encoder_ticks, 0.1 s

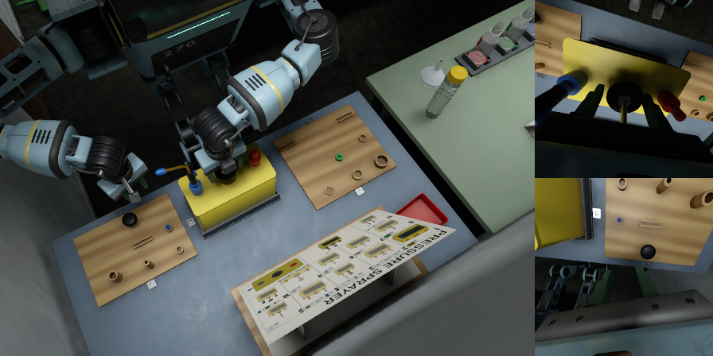R joints 132 74 -113 130 88 -79 36, 379 -328 162, 0 2 -100, 33 -95 -2, 40. L joints 127 -5 -98 76 102 -84 -99, 472 -103 223, -1 0 -100, -2 100 0, 67. Torso joints 395. Base. Camera 895 -215 1141, -35 20 -92, 49 87 0
3551,2889,758,3527,3044,1144,2462,40,3497,1992,935,2916,3205,1092,924,67,395,0,0,2048

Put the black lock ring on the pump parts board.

3549,2889,756,3527,3043,1146,2462,40,3479,1995,955,2921,3180,1080,583,67,396,0,0,2048
